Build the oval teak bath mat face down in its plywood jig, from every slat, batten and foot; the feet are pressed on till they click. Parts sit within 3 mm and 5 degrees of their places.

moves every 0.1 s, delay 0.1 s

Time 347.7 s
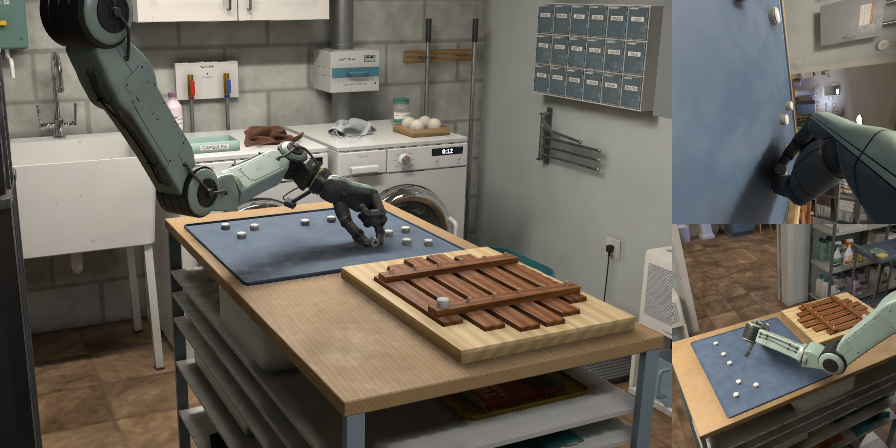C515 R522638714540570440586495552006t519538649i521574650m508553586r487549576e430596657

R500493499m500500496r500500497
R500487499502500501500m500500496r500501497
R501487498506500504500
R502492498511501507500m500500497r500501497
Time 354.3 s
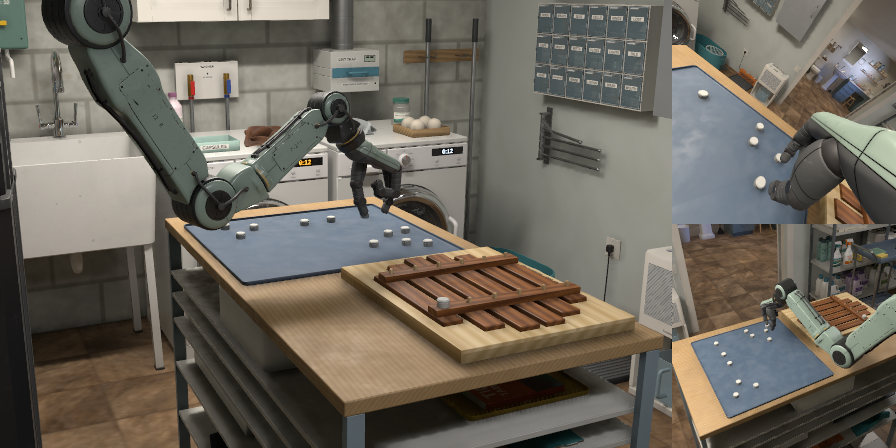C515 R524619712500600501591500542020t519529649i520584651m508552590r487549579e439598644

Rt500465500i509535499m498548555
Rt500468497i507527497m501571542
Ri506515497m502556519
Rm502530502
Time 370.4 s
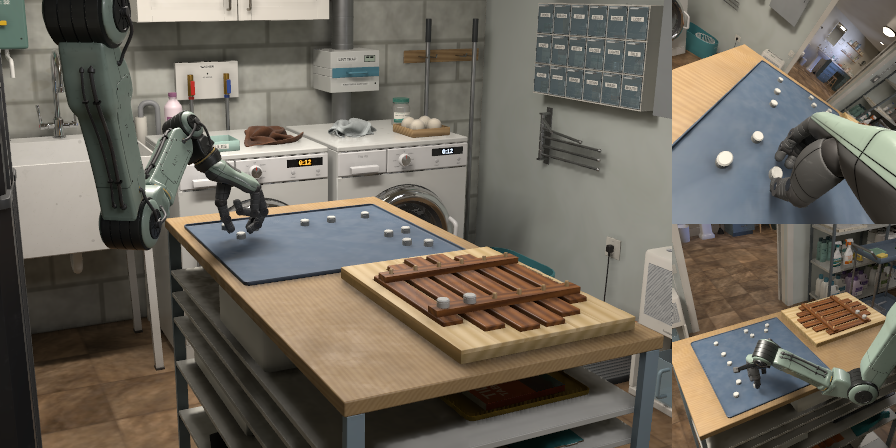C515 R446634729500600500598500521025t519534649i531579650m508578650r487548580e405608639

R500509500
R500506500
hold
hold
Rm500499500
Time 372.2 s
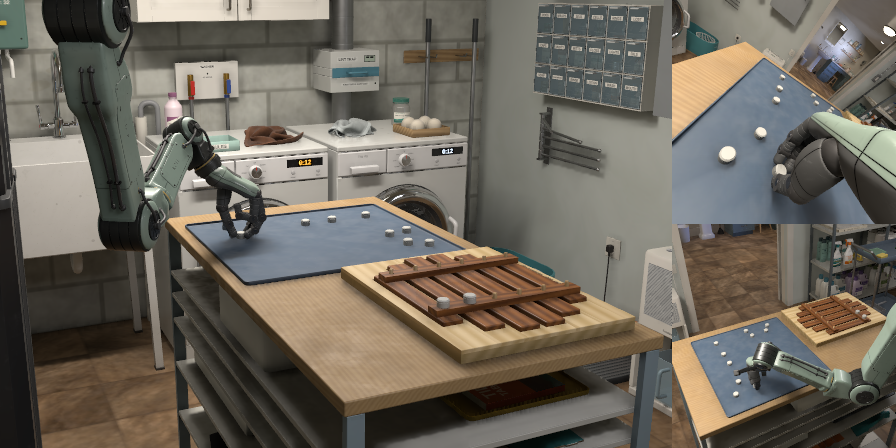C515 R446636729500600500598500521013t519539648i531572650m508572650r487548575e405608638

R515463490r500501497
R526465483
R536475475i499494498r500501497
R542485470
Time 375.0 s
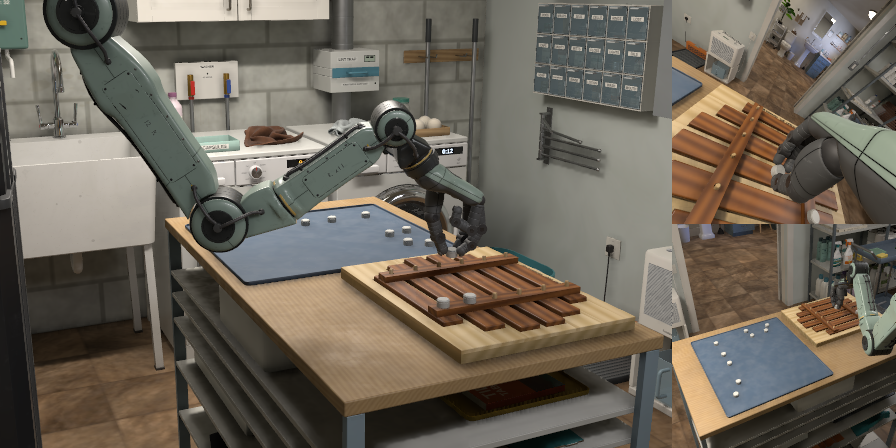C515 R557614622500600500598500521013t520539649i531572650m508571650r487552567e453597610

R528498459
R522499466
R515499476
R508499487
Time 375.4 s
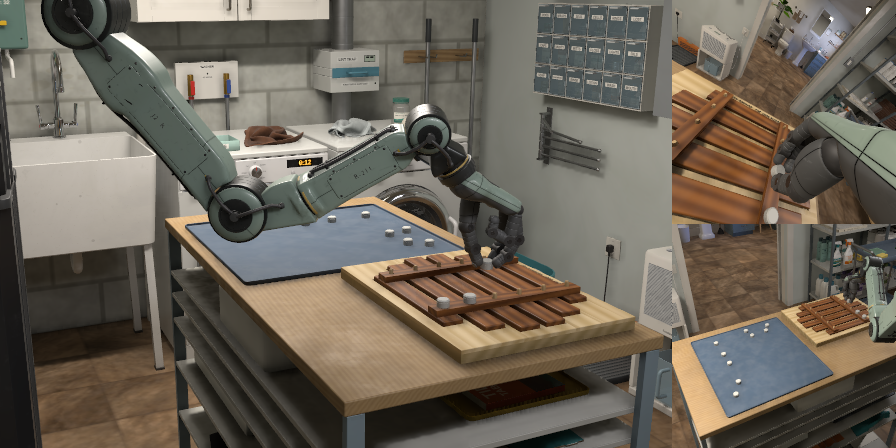C515 R569614604499600501598500521013t520539649i531572650m508571650r487552567e462591602

R503499496
hold
hold
hold
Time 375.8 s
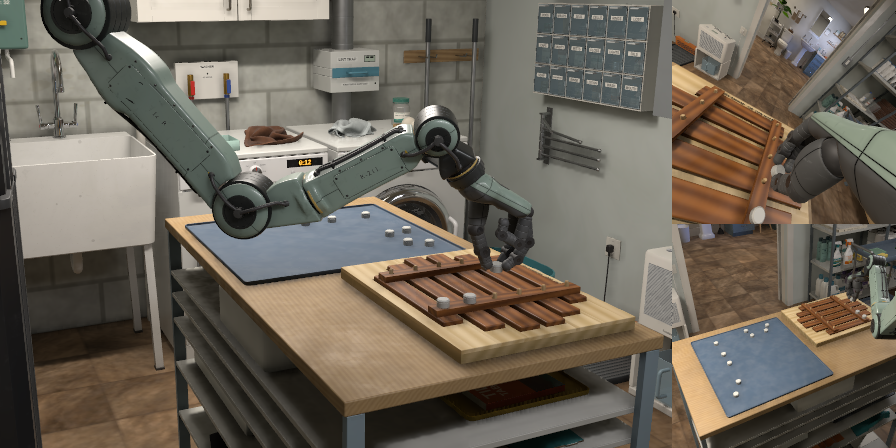C515 R571613601500600500598500521013t520539649i531572650m508571650r487552567e464589601

hold
R500503500
R500509500e500509500
R499517500e500518500
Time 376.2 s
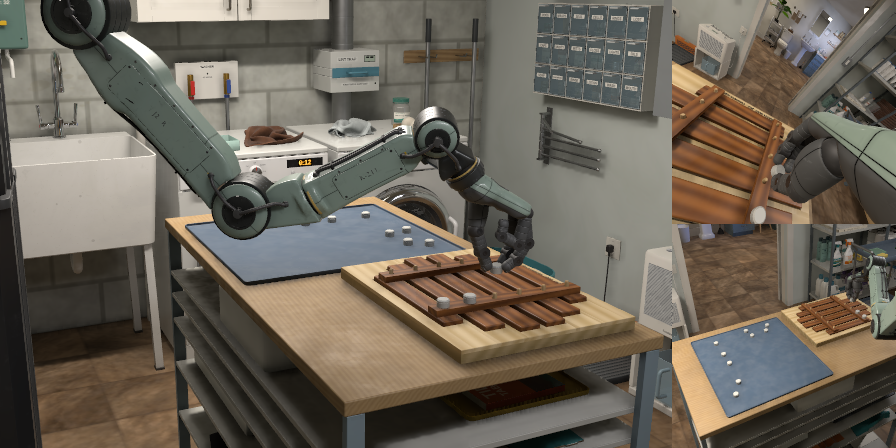C515 R571614601500600500598500521013t520539649i531572650m508571650r487552567e464589601

R500519500e500521500
R501515500e501517500
R500508500e501509500
hold
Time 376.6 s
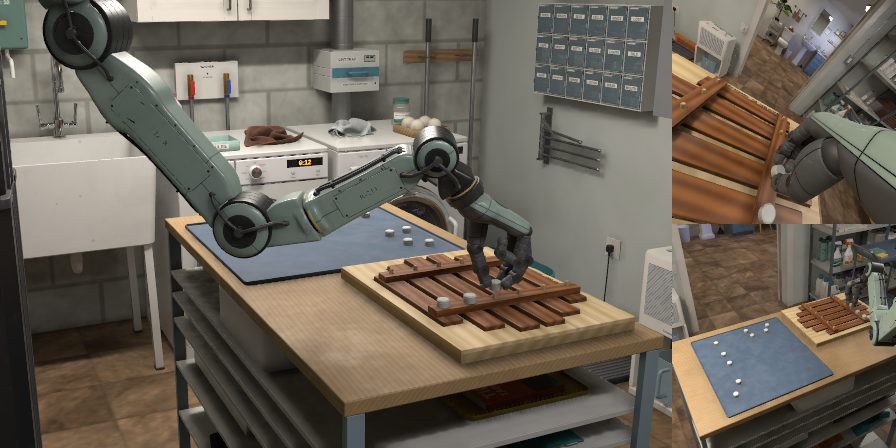C515 R571622601500600500598500521013t520539649i531572650m508571650r487552567e464597601

Rt500510497m500496499
hold
hold
R501503500
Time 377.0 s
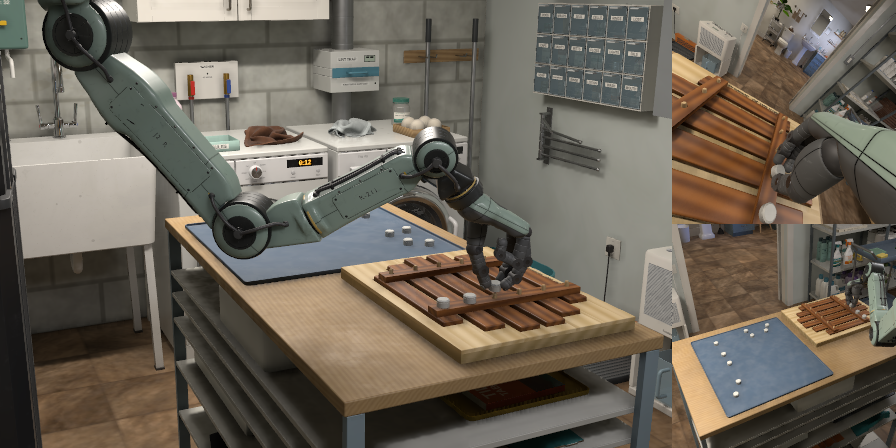C515 R571622601500600500598500521013t519540649i531572650m509571650r487552567e464598601

R501505499
R501506499
R501505499
R500505500
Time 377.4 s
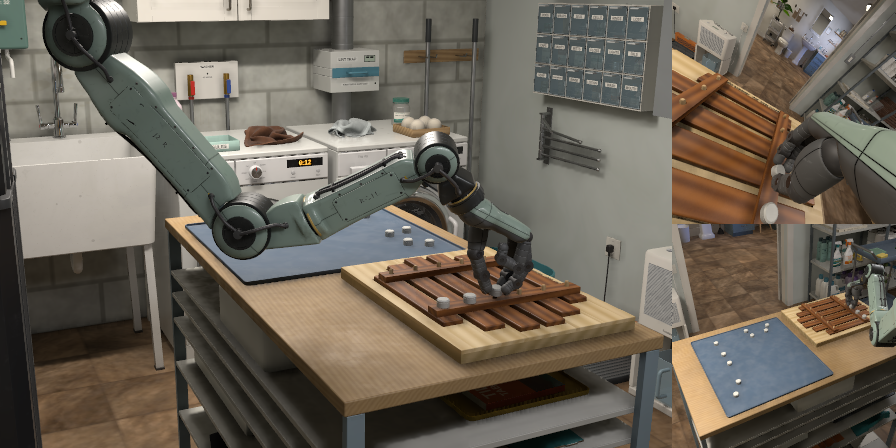C515 R571624601500600500598500521013t519540649i531572650m509571650r487552567e464598601

R500506500
R500505500
R500503500
hold
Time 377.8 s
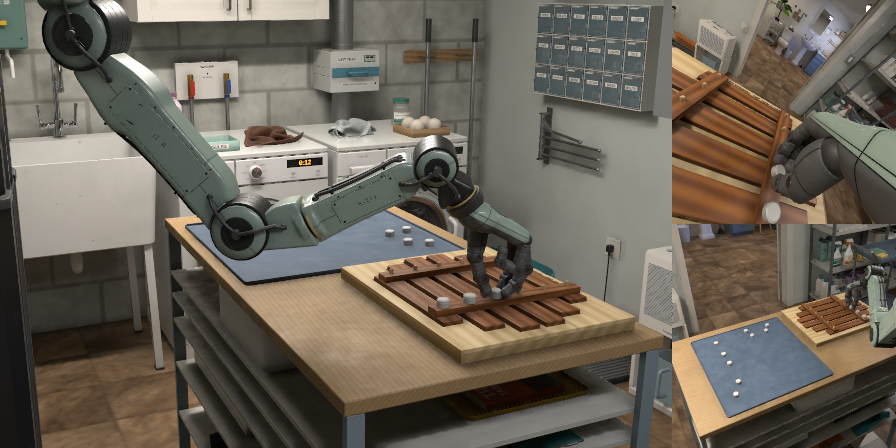C515 R571626601500600500598500521013t519539649i531571650m509571650r487552567e463599601

hold
Rt501505499i499497499m500498499
Rt500501500i500501500m500500501
Rt500499500m500501500
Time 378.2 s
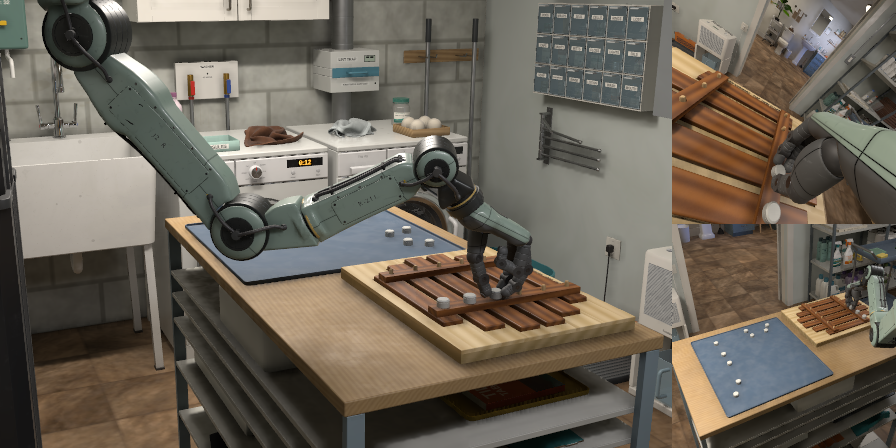C515 R571626601500600500598500521014t519539649i531572650m509571650r487552567e463599601

Ri500501500m500501500
Rt500499500i500501500m500501500
Ri500501500m500502500
Rt500495500i500505500m500506500r500500501
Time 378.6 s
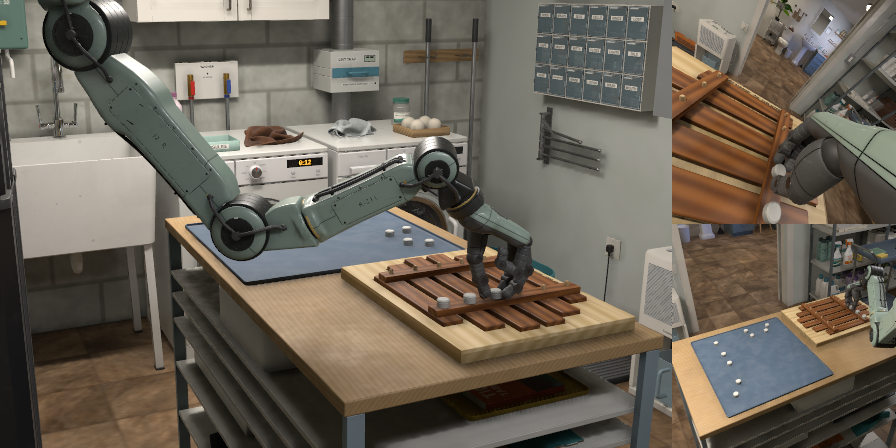C515 R571626601500600500598500521017t519537649i531573650m509572650r487552567e463599601

Ri500506500m500507500r500498505
Ri500504500m500505500r500499506
Rt500499500m500501500r500499506
R500494500t500501500r500499506
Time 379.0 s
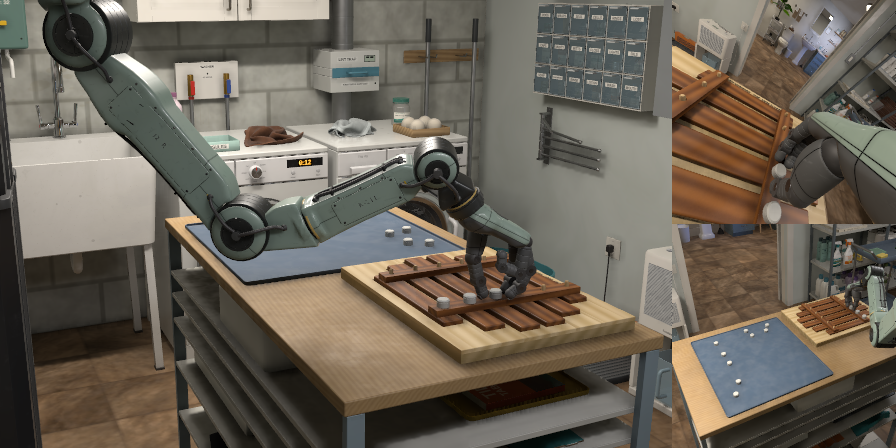C515 R571626601500600500598500521027t519533649i531579650m509579650r487551572e463599601

R500485500r500498505
R506484501r500498504
R517492504r500499503
R519501505
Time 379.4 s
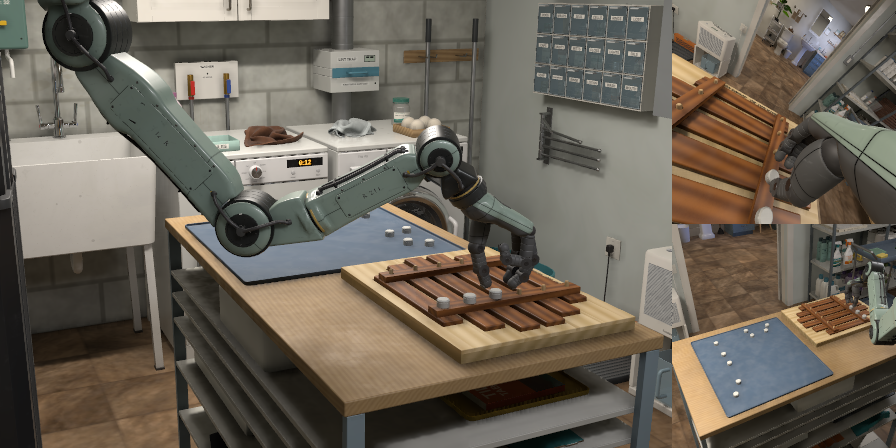C515 R573621601500600500598500521026t519533649i531579650m509578650r487549578e465597601

R511506502
R502510500
R499512500
R499519500
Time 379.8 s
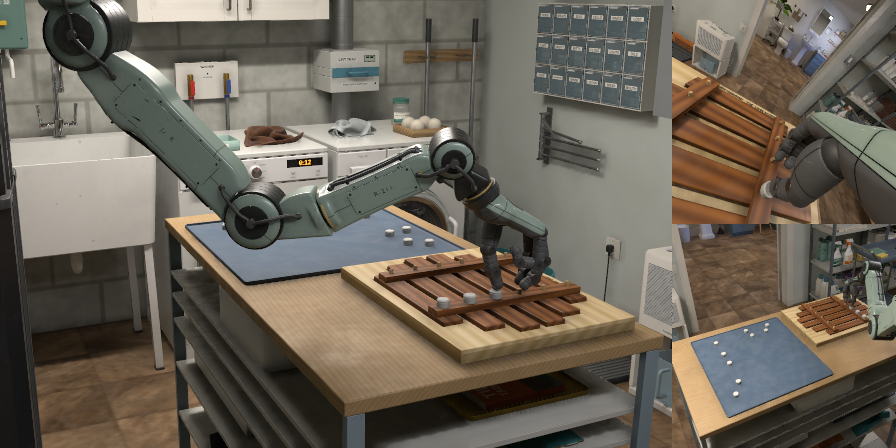C515 R578623602500600500598500521026t519533649i531579650m509578650r487549580e469594601

R500524500t500501500
R500527500
Rt500501500
hold
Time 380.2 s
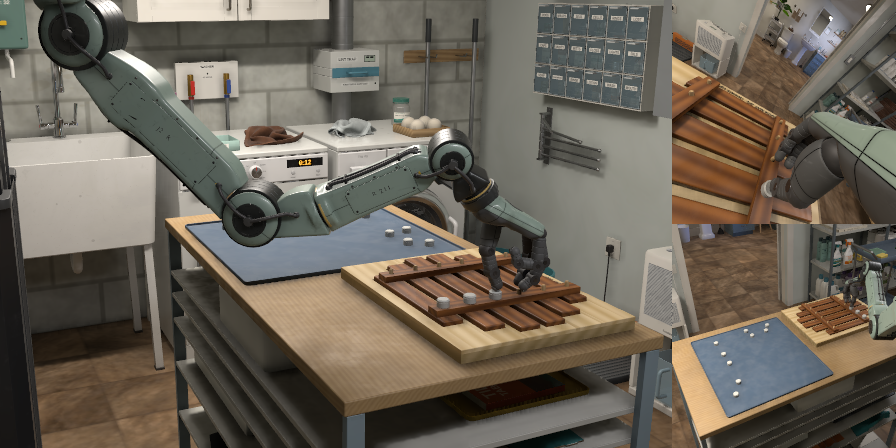C515 R577623602500600500598500521025t520534648i531579650m509578650r487549580e469593601

hold
R500516500
R499506502
R498495511t500500501
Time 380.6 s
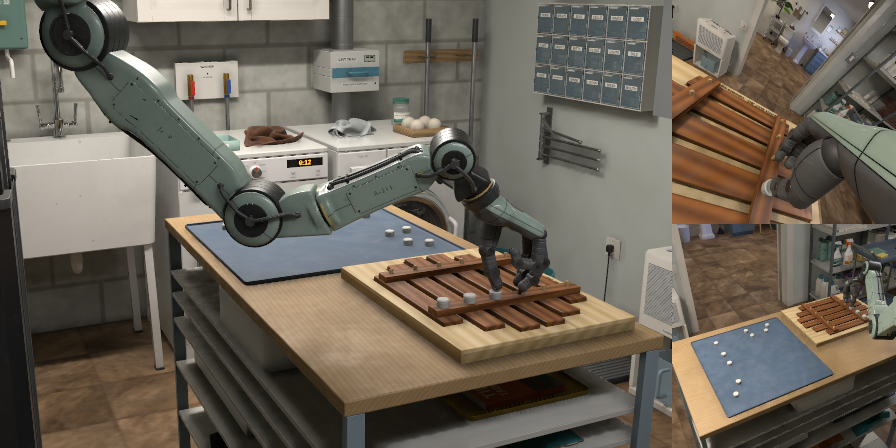C515 R577623602499600500598501521025t519535648i531579650m509578650r487549580e469593601

R495486522
R491485536
R489492547t500499500
R489499550
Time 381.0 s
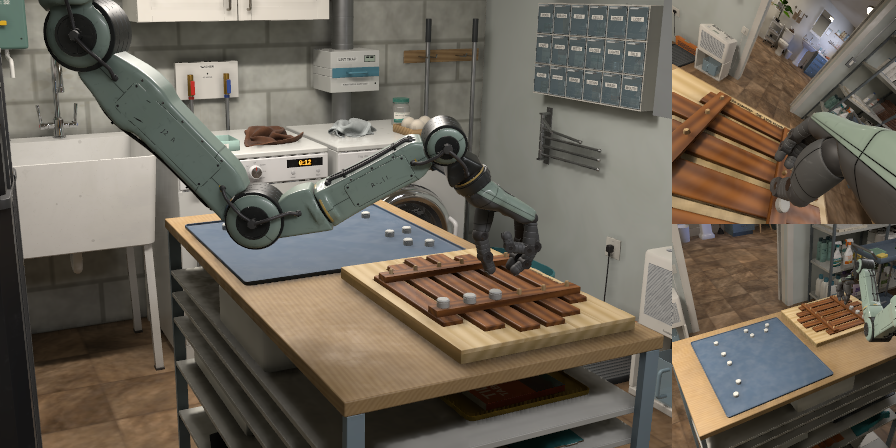C515 R575618614500600500598500521025t519535649i531579650m509578650r487549580e468595605

R490501550
R490500551
R489499550
R489500550
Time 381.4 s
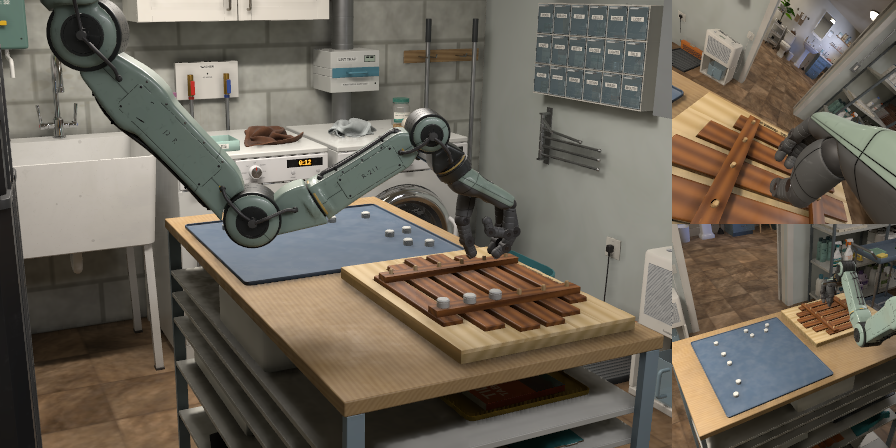C515 R570618637500600500598500521026t519534649i531579650m509578650r487549580e465598616

R489500551
R490500551
R490500550
R489500550
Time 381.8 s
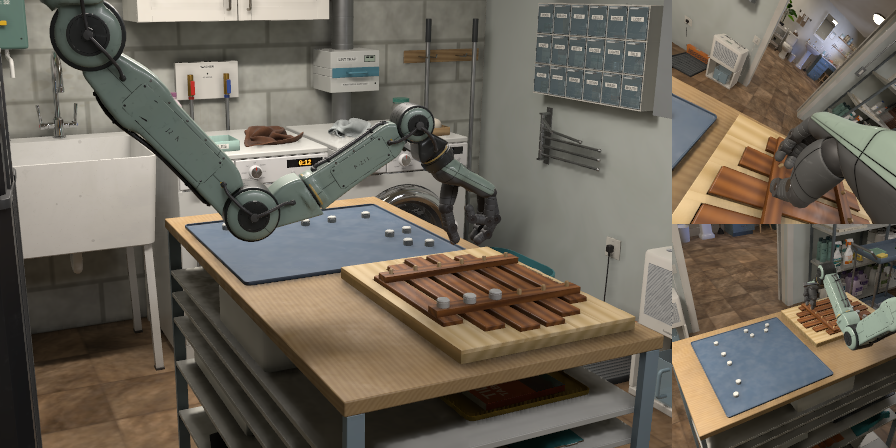C515 R566618659500600500598500521026t519534649i531579650m509578650r487549580e462598626

R489500550
R489500550
R490500550
R490500550
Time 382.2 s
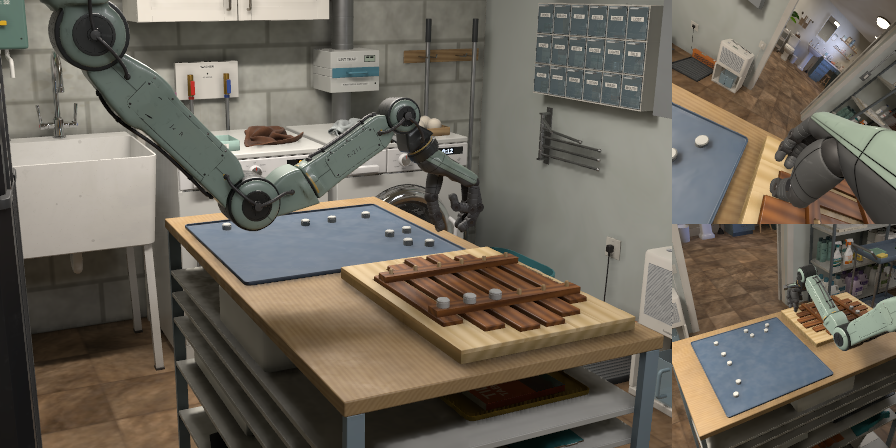C515 R561618682500600500598500521026t519534649i531579650m509578650r487549580e461596637

R489501550
R489503550
R489508548
R492517539
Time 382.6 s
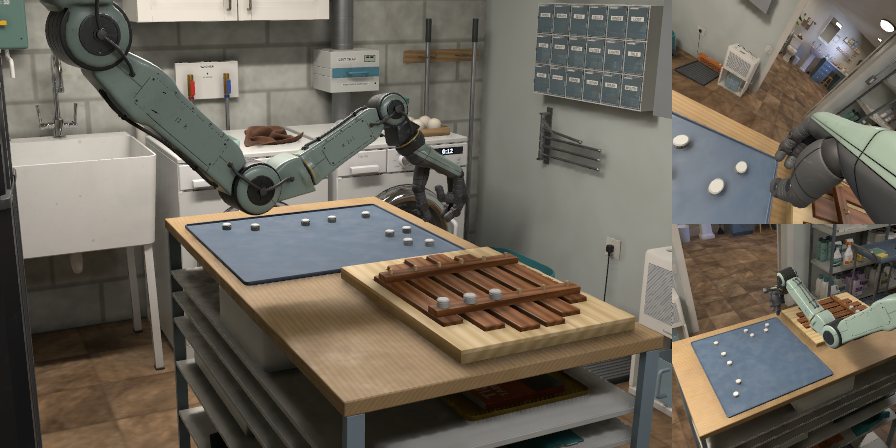C515 R557620705500600500598500521026t519534649i531579650m509578650r487549580e460592648

R494524527
R497522514
R500515503
R500508499
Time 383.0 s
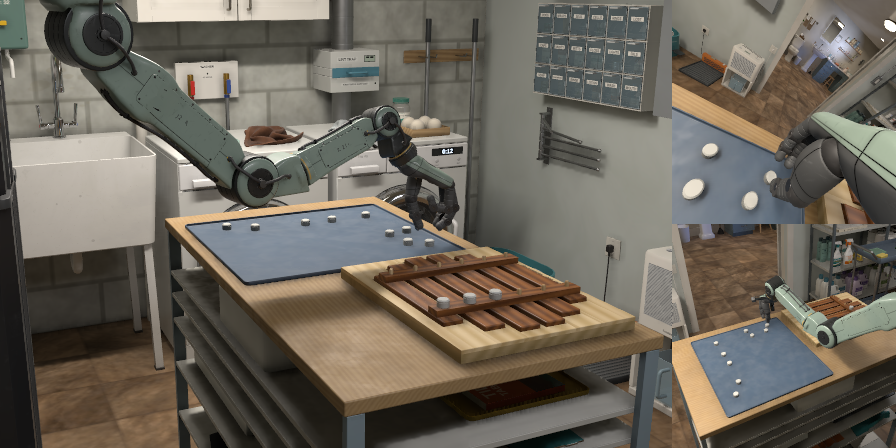C515 R554629715500600499598500521026t519534649i531579650m509578650r487549580e459590654

hold
hold
hold
R501506499
R501511499
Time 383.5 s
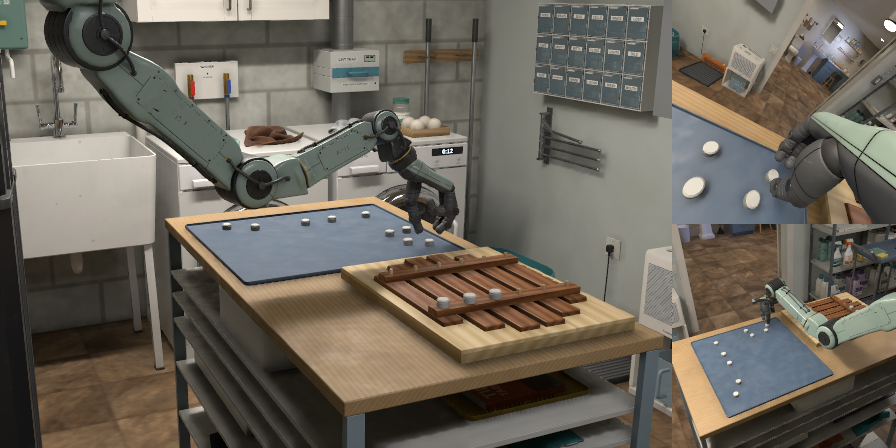C515 R554630715500600500598500521026t519534649i531579650m509578650r487549580e458590654

R501512499
R500511500
R500511500
R500510500
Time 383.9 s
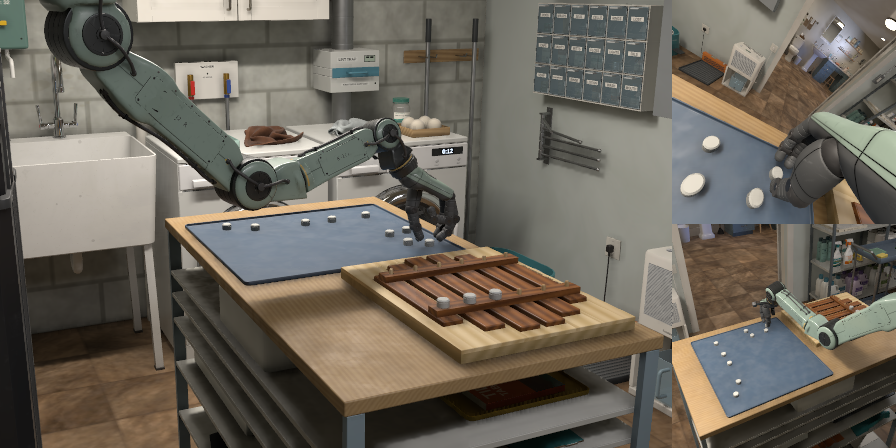C515 R555635715500600500598500521026t519534649i531579650m509578650r487549580e458591653

hold
R500501500
hold
Rt501501500
hold
Rt501503500i499497500m500497500
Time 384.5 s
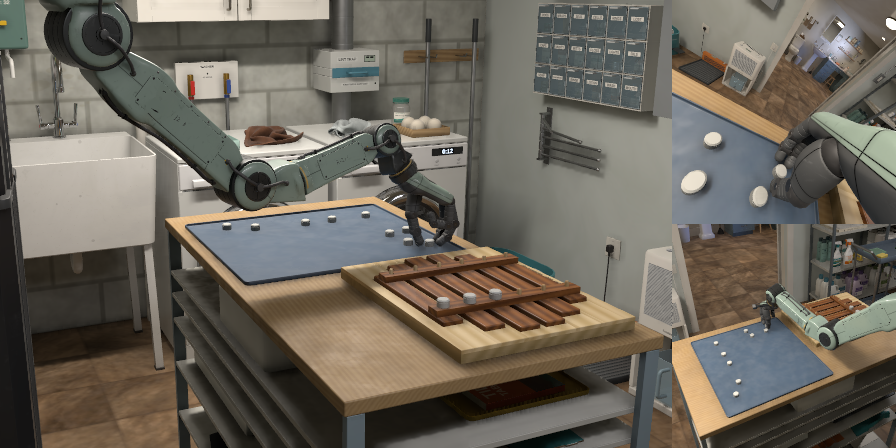C515 R555637715500600500598500521026t519534649i531579650m509578650r487549580e458591653

Rt500505500i499494500m500494500
Rt500505500
R500501500t500505500i500494500m500494500
Rt500505500i500494500m500494500
